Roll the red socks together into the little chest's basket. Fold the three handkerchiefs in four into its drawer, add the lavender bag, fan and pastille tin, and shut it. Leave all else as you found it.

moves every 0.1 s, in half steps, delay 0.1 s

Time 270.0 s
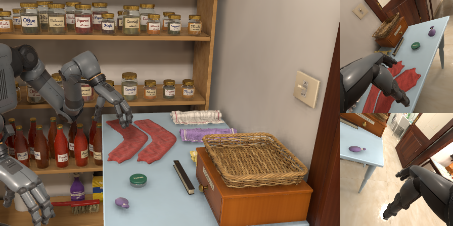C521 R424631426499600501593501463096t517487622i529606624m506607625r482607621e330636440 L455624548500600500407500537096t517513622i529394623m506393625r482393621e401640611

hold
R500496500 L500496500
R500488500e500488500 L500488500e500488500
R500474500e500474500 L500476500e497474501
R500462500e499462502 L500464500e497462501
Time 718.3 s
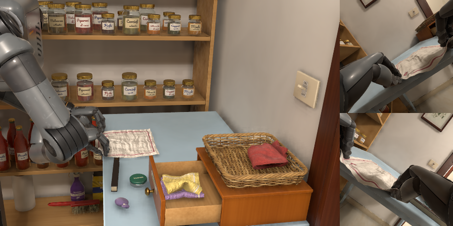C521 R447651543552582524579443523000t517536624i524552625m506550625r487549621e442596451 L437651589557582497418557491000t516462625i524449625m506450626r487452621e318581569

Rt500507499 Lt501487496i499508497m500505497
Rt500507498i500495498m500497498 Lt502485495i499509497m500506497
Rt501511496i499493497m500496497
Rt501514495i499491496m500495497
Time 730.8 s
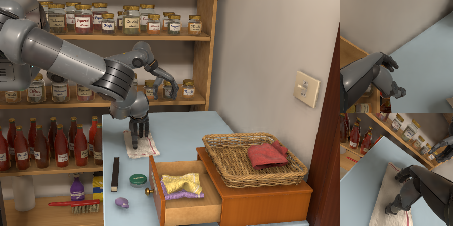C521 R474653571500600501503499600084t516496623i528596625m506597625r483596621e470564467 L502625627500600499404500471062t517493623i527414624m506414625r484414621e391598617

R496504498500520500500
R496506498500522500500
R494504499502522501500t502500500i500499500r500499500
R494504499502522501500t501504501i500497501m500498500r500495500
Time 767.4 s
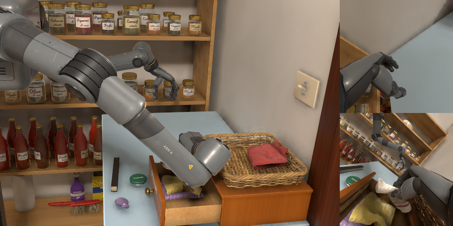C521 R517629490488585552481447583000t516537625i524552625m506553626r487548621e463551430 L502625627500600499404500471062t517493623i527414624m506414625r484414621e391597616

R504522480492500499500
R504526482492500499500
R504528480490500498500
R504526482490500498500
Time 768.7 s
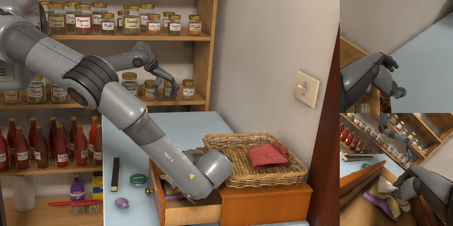C521 R519640482490591541479458588000t516537625i524552625m506553626r487548621e464554432 L502625627500600499404500471062t517493623i527414624m506414625r484414621e391598617

R499498502473500492500t501498499i501508501m500506499r499513501
R498498504467500492500t501502499i500501499m500501499r500505500
R499496502464502493500t501496499i501507499m500506499r499508500
R499496502464502493500t500499500i500501499m500501500r500500499
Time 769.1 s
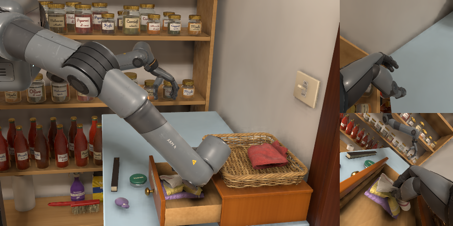C521 R519640482494597523477476594002t517538624i524556626m506556625r487557622e465546431 L502625627500600499404500471062t517493623i527414624m506414625r484414621e391598617

R499498502467500492500t500493500i501506500m500506500r499506500e504464502
R500500500470500493500t500497500i500502500m500502500r500502500
R500500500476500496500t500493500i501507500m500507500r499508500e506484507
R500498500482500496500t500498500i500501500m500502500r500502500
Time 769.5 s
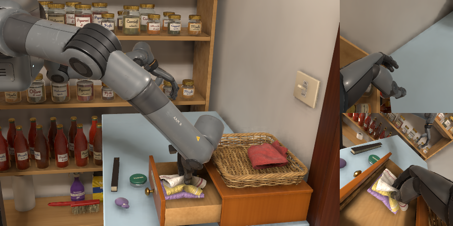C521 R519640481500600499477501597011t517533624i525560625m506560625r486560621e466537431 L502625627500600499404500471062t517493623i527414624m506414625r484414621e391598617

R502500496488500497500t500494500i501506500m500506500r499506500
R502498496t500498500i500501500m500501500r500501500
R500500496498500499500t500493500i501507500m500507500r499507500
R501500494498500499500t500498500i500501500m500502500r500502500
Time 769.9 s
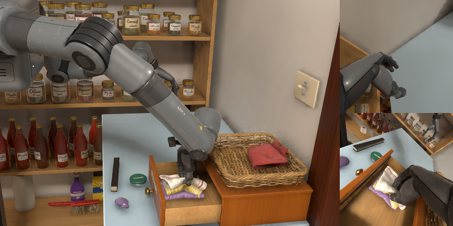C521 R519640480502599489477511597020t517528624i525565625m506565625r486565621e467535432 L502625627500600499404500471062t517493623i527414624m506414625r484414621e391598617

R501500494t500494500i501506500m500507500r499506500
R502500495498500499500t500499500i500501500m500501500r500501500
R502500495t500493500i501507500m500506500r499506500
R502500496498500499500t500498500i500501500m500501500r500501500
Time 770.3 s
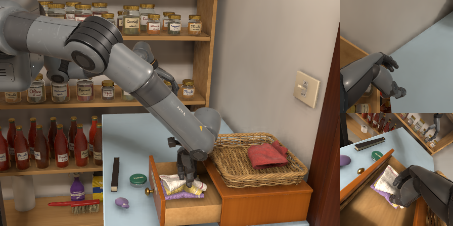C521 R519640479503599488478513597030t517524624i526570625m506571625r485570621e466534432 L502625627500600499404500471062t517493623i527414624m506414625r484414621e391598617

Rt500493500i501506500m500506500r499506500
R501500498497500501500t500499500i500501500m500501500r500501500
R499492497t500494500i501507500m500506500r499506500
R498480499502500501500t500499500i500501500m500501500r500501500
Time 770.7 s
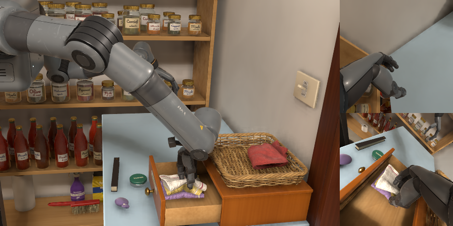C521 R520640478503599486478514596039t516519624i526574625m506575625r485575621e467534432 L502625627500600499404500471062t517493623i527414624m506414625r484414621e391598617

R498468499506500501500t500494500i501505500m500505500r499505500
R498460499506498501500t500498500i500501500m500501500r500501500
R499458497506500501500t500495500i500505500m500505500r500505500
R498464499508500501500t500499500i500501500m500501500r500502500
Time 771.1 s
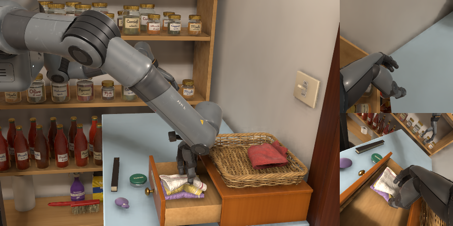C521 R519634478503599489477511597047t516515624i526578625m506579625r485579621e465531430 L502625627500600499404500471062t517493623i527414624m506414625r484414621e391598617

R495478502509500504500t500496500i500504500m500504500r500504500
R493490506509500504500t500498500i500502500m500502500r500502500
R488496512510500502500t500497500i500503500m500503500r500503500
R485496519512500503500
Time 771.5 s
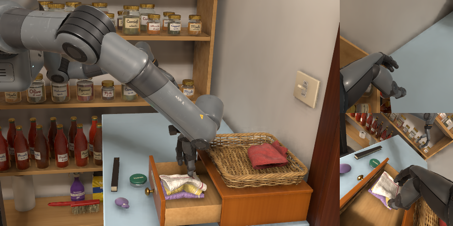C521 R519629479501600495477505597053t516512624i527582625m506582625r484582621e463529427 L502625627500600499404500471062t517493623i527414624m506414625r484414621e391598617

R482498525514500504500t501498500i500502500m500502500r500502500
R481498527514500504500t501498500i500502500m500502500r500502500
R483498523510500502500
R488498517508500501500
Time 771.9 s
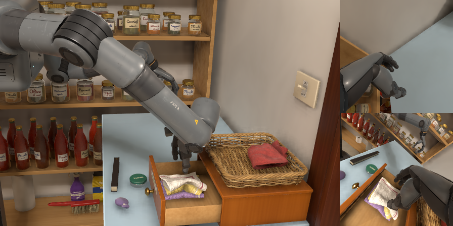C521 R515628484498600505477495597058t517510624i527584625m506584625r484584621e462531426 L502625627500600499404500471062t517493623i527414624m506414625r484414621e391598617

R493500510
hold
hold
hold
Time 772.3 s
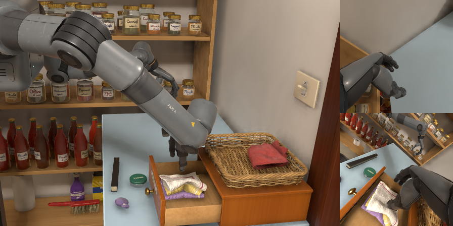C521 R513628487498600508477491597059t517509624i527585625m506585625r484585621e462532425 L502625627500600499404500471062t517493623i527414624m506414625r484414621e391598617

R497512501498500495500
R497524501497500488500t500501500r500499500
R497534501496500485500i500499500m500499500
R497540501495500482500i500498500m500498500r500498500
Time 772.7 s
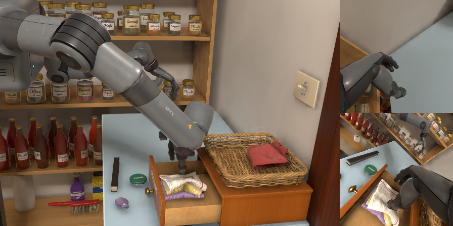C521 R513631487503600507477494597059t517509624i527585625m506585625r484585621e461532424 L502625627500600499404500471062t517493623i527414624m506414625r484414621e391598617

R497540503494500484500t500504500
R497536501496502489500t500501500
R499532502
R500530500499500497500
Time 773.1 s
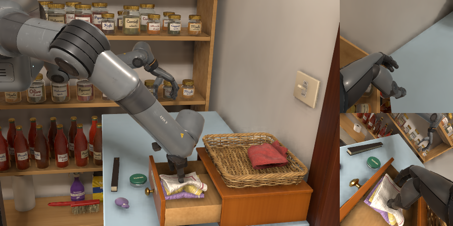C521 R513640487513599503477500597055t517511624i527583625m506583625r484583621e461535424 L502625627500600499404500471062t517493623i527414624m506414625r484414621e391598617

R500526500
R500524500
R500522500
R500520500
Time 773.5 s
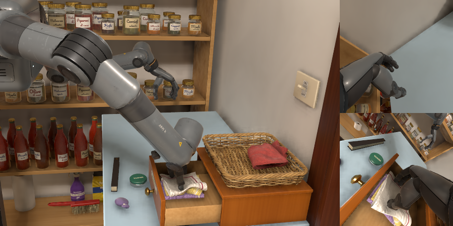C521 R513645487513599503477500597056t517511624i527583625m506583625r484583621e462539425 L502625627500600499404500471062t517493623i527414624m506414625r484414621e391598617

R500516500
R500512500
R498510499
Rt500499500i500501500
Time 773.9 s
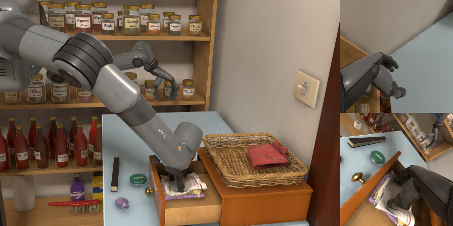C521 R513648487514599503477500597055t517511624i527582625m506583625r484583621e462542426 L502625627500600499404500471062t517493623i527414624m506414625r484414621e391598617

Rm500501500
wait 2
R501506498i500502500
R503506499500500500500t500499500
R504506500
R508504501
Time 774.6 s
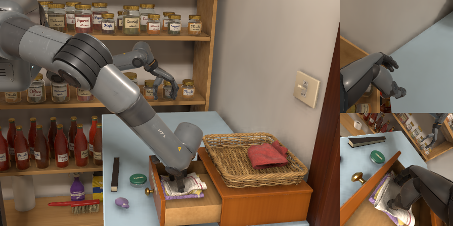C521 R513648487514599503477500597055t517511624i527583625m506583625r484583621e462542426 L502625627500600499404500471062t517493623i527414624m506414625r484414621e391598617

R512504503501500498500
R516506503502500496500
R518504504501500494500m500501499
R519504506t500498500
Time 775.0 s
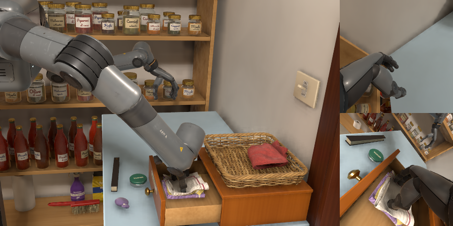C521 R515648488515599504477499597056t517511624i527583625m506583625r484583621e463543426 L502625627500600499404500471062t517493623i527414624m506414625r484414621e391598617

R519504506500500496500
R519504506501500494500m500500501
R516504503
R512506503502502496500
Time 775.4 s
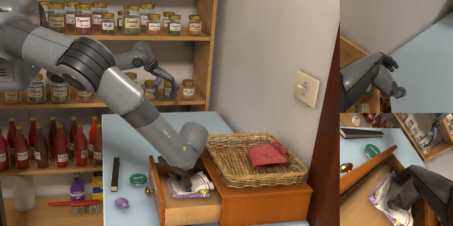C521 R519648489518598504477500597057t517510624i527583625m506584624r484583621e463544428 L502625627500600499404500471062t517493623i527414624m506414625r484414621e391598617

R508506501m500499500
hold
hold
hold
R501502498
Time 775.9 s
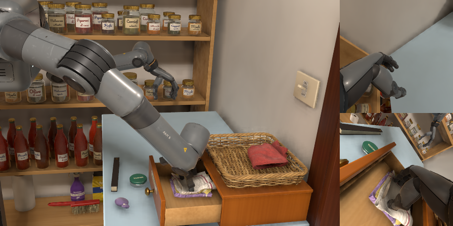C521 R521648490520598505477499597057t517510624i527583625m506583625r484583621e463545428 L502625627500600499404500471062t517493623i527414624m506414625r484414621e391598617

R499492497t499499500
R498478499497500501500
R496464500498500504500
R492452499500500504500t500501500i500499500
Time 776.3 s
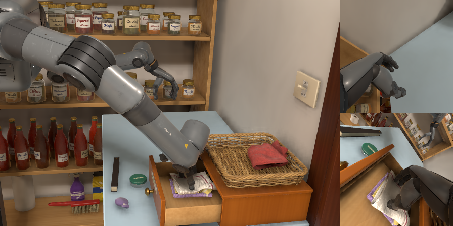C521 R521645490519598505477500597057t516509624i527584625m506583625r484583621e463543427 L502625627500600499404500471062t517493623i527414624m506414625r484414621e391598617

R488448497499500506500
R488448497501502507500t501500500m500501500r500501500
R485446495506506511500e488460484
R479442493511508516500i500501500
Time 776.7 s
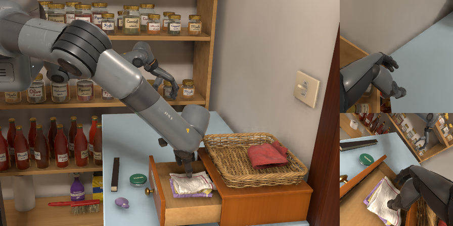C521 R518634489515599505478498598057t517510624i527583625m506583625r484583621e462536425 L502625627500600499404500471062t517493623i527414624m506414625r484414621e391598617

R477444492512508516500
R477450492512508516500
R485464493510508513500
R493480497505504509500
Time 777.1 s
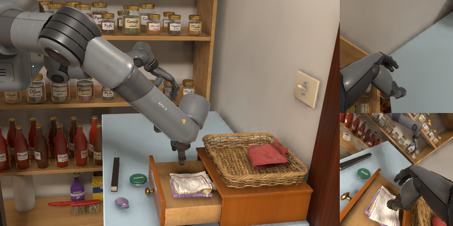C521 R513622488504599513486488598058t517510624i527584625m506584625r484584621e458529420 L502625627500600499404500471062t517493623i527414624m506414625r484414621e391598617

hold
hold
R498500499
R498500499
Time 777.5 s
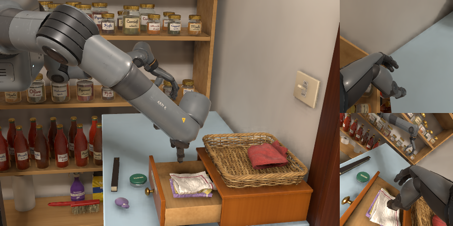C521 R513621488502599514487486598058t517510624i527584625m506584625r484584621e457528419 L502625627500600499404500471062t517493623i527414624m506414625r484414621e391598617

hold
hold
R491500496502508501500t500499500m500501500r500501500
R478498490504518502500i500501500
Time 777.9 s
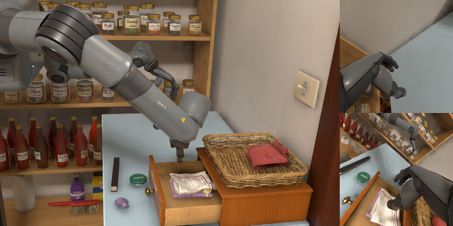C521 R512621488502599514488486598058t517510624i527584625m506584625r484584621e457528419 L502625627500600499404500471062t517493623i527414624m506414625r484414621e391598617

R468496484506524501500
R461496480506528501500t500499500i500501500m500501500r500501500
R457498479508532501500i500501500
R455498478509536500500t500499500i500501500m500501500r500501500
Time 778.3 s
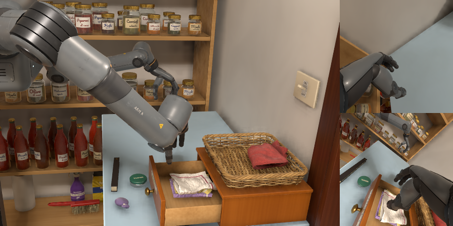C521 R505620484504598518507482598059t517509624i527585625m506585625r484585621e449527411 L502625627500600499404500471062t517493623i527414624m506414625r484414621e391598617

R453498477509538500500
R457498479508534501500
R473500488506522501500
Re481514489
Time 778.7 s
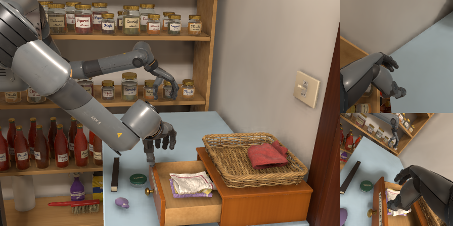C521 R496620480509597522532476592061t517508624i527585625m506586625r484586621e434526402 L502625627500600499404500471062t517493623i527414624m506414625r484414621e391598617

Re487520490
Re492524494
R501502498e492520494
Re490522493
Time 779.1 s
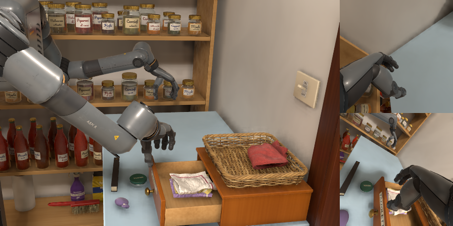C521 R496620480509597523533476591061t517508624i527585625m506586625r484586621e430529400 L502625627500600499404500471062t517493623i527414624m506414625r484414621e391598617

R498500499499500502500e490520493
Re490520493
R497500501t500499500i500501500m500501500r500501500e491520496
R487500494502512501500e475510491
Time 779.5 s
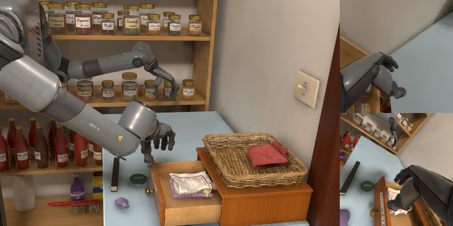C521 R496620480509597522533476591061t517508624i527585625m506586625r484586621e428534399 L502625627500600499404500471062t517493623i527414624m506414625r484414621e391598617

R474500489504526502500
R464502486501534503500
R464506488497534503500
R465512489493534506500
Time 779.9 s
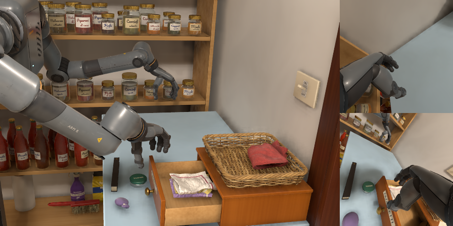C521 R490620477511597521551476583062t517508624i527586625m506586625r484586621e421533396 L502625627500600499404500471062t517493623i527414624m506414625r484414621e391598617

R466516487495536506500
R466518487495538506500
R466520487493538506500t500499500
R468520488493536506500
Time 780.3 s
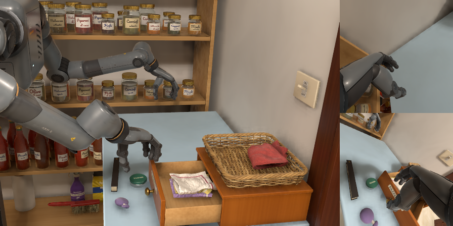C521 R484623475511598515570482569062t517508624i527586625m506586625r484586621e412534394 L502625627500600499404500471062t517493623i527414624m506414625r484414621e391598616

R470522489496534505500
R474520490496532505500e480520496
R475520491496530505500i500501500m500501500r500501500
R479518493496526505500
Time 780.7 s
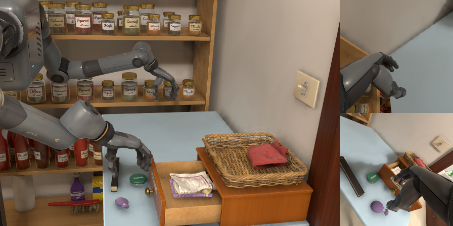C521 R477627472510599507587487547063t517507624i527586625m506586625r484586621e406539393 L502625627500600499404500471062t517493623i527414624m506414625r484414621e391598617

R483516495496522505500
R488512497497514503500
R492510499497510501500
hold
